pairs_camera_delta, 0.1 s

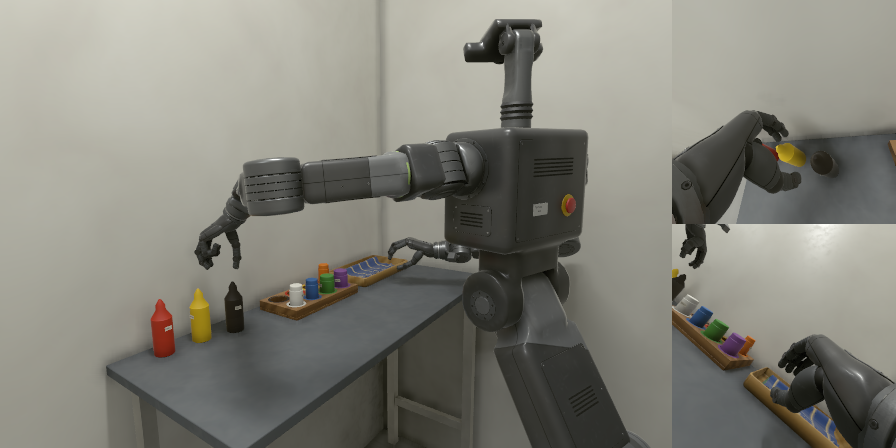R 208 131 1425, -73 62 28, -64 -77 2, 31, tips 15 24 124, 21 70 125, 4 70 125, -12 71 122, -28 73 109. L -293 102 1052, 4 97 24, 98 0 -20, 59, tips 15 -10 125, 24 -84 125, 7 -84 125, -10 -40 66, -21 -39 59. Base. Camera 448, -3 -99 -16

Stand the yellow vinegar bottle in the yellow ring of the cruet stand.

R: position x=+0 y=+0 z=+0 grip=-1 thumb thumb_x=+0 thumb_y=+0 thumb_z=+0 index index_x=+0 index_y=+0 index_z=+0 middle middle_x=+0 middle_y=+1 middle_z=+0 ring ring_x=+0 ring_y=+0 ring_z=+0 little little_x=+0 little_y=+0 little_z=+0 | L: position x=-36 y=+10 z=-17 rotation rx=+0.3 ry=-7.9 rz=-1.3 grip=+1 thumb thumb_x=+0 thumb_y=+0 thumb_z=+0 index index_x=+0 index_y=+0 index_z=+0 middle middle_x=+0 middle_y=+0 middle_z=+0 ring ring_x=+0 ring_y=-1 ring_z=-1 little little_x=+0 little_y=+0 little_z=+0 | base forward=+0 left=+0 turn_left=+0.0
